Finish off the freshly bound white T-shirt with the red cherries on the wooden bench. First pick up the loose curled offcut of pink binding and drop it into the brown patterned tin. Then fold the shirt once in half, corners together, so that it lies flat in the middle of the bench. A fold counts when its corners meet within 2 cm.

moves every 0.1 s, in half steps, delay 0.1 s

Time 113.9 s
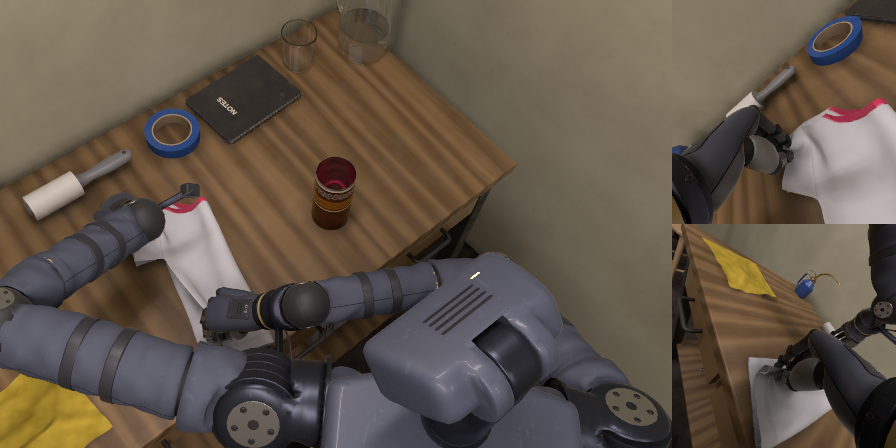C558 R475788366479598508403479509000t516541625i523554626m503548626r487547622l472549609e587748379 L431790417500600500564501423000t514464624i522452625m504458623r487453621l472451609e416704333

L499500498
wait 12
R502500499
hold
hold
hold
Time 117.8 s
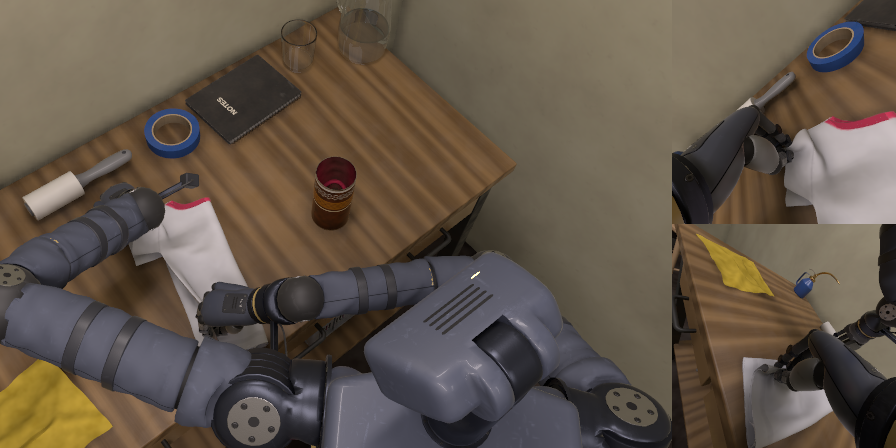C558 R473788369479598508403479509000t516541625i523554626m503548626r487547622l472549609e586747379 L430790422500600500564501423000t514464624i522452625m504458623r487453621l472451609e418700339

R500500500 L500500500
hold
hold
hold
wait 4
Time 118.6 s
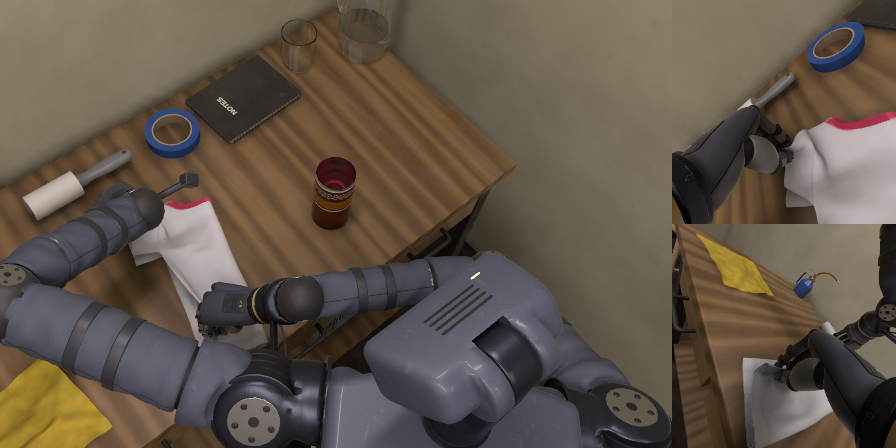C558 R473788369479598508403479509000t516541625i523554626m503548626r487547622l472549609e586747379 L430790422500600500564501423000t514464624i522452625m504458623r487453621l472451609e418700339

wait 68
R502500495 L502500493
R503500492 L504502488
R505502492 L503504486
R504500494 L501502487
R503500497 L501502491
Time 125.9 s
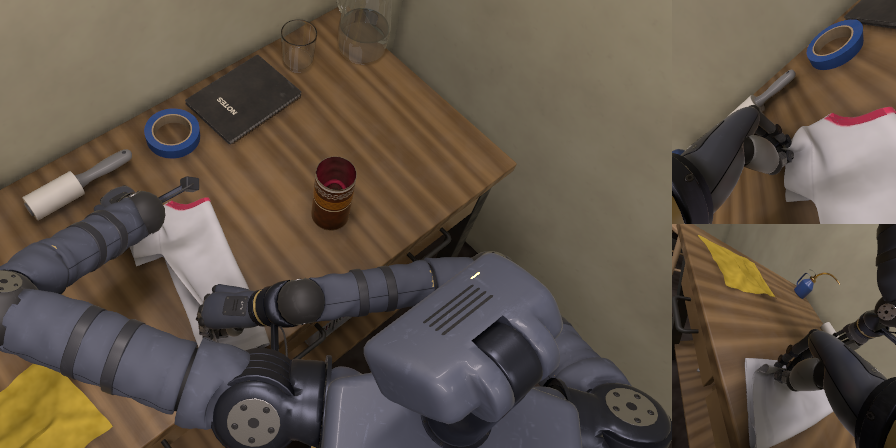C558 R474788367479598508403479509000t516541625i523554626m503548626r487547622l472549609e586747378 L430790420500600501564501423000t514464624i522452625m504458623r487453621l472451609e417701337

Rt501520492i498487495m501494497
Rt501511495i498494497m501501498r500506500l499505501 L501500497t502490497i499503499m500494502r499494501l499494501
R502500499t500495498i498506499m501513500r499514501l498514501 Lt501503499i500488501m499482503r500488501l498487501
Rt499483500i499516500m500519500r500520500l500519500 Lt501512501i499485500m499476503r500480501l500480500
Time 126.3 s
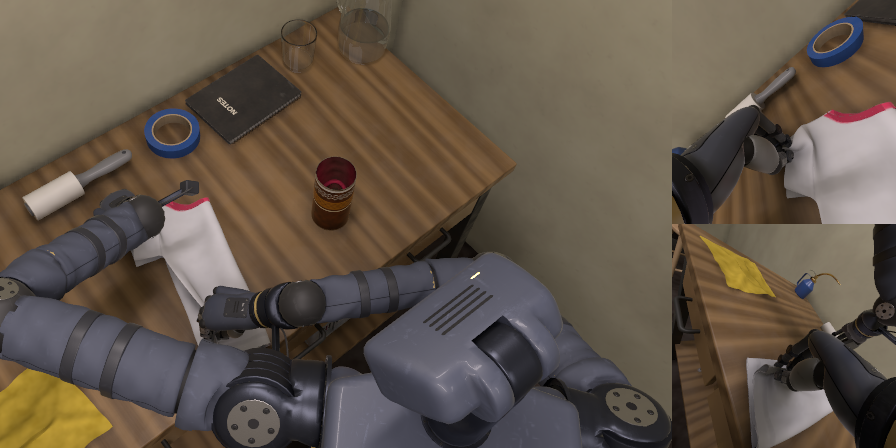C558 R474788367479598508403479509000t516541625i523555626m503549626r487548622l472550610e586748378 L430790419500600501564501423000t514464624i522451625m504456623r487452622l472450609e417702335

Rt499480501i499516500m501515500r501514500 Lt501515501i499480500m500483500r500486500l500486500
Rt500486501i500510500m500511500r501509499 Lt500510501i500486500m501488500r501491499l501492500
Rt500495500m500505500r500505499l501506499 Li500493500r500494499l501494499
hold
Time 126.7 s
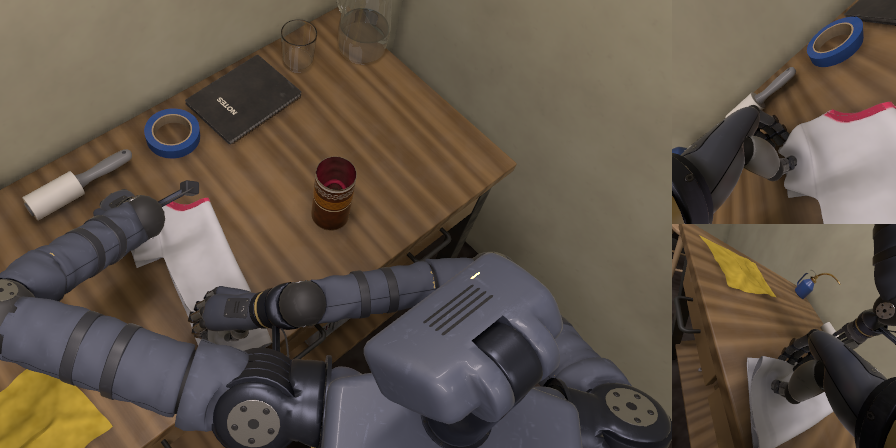C558 R474788367479598508403479509031t515524625i521570626m504568625r488567622l472569610e586748378 L430790419500600500564501423029t515476624i521431626m504433625r487433622l472431610e417702335

Rr500502500 Lm500499500
Ri500499500
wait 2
R499500498 L501498502
R491500493499502503500 L497496508
